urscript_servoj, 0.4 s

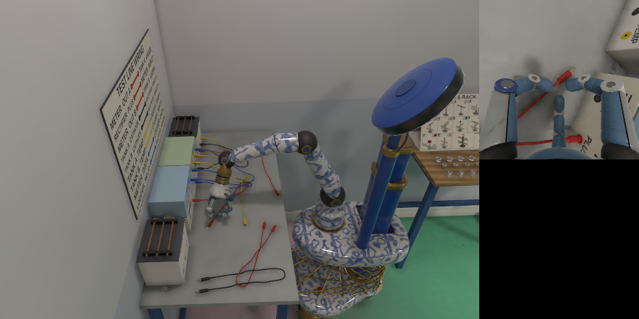R joints -3 20 -5 91 34 58 -18, 589 106 34, 25 45 -86, 97 -5 26, 23, tips 0 -19 133, 17 10 133, -17 10 133. Torso joints 289. Base. Camera 459 1096 1134, 1 -78 -63, -100 1 -3
servoj([-0.0503, 0.3564, -0.0831, 1.5847, 0.6019, 1.0149, -0.3087])
rq_move(214)
set_thumb([0.000, -0.019, 0.133])
set_index([0.017, 0.010, 0.133])
set_middle([-0.017, 0.010, 0.133])
set_torso([0.289])
set_base([0.000, 0.000, 0.0000])

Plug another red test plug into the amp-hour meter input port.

servoj([-0.0636, 0.3965, -0.0699, 1.5904, 0.6138, 0.9623, -0.3151])
rq_move(213)
set_index([0.016, 0.010, 0.132])
set_middle([-0.018, 0.010, 0.132])
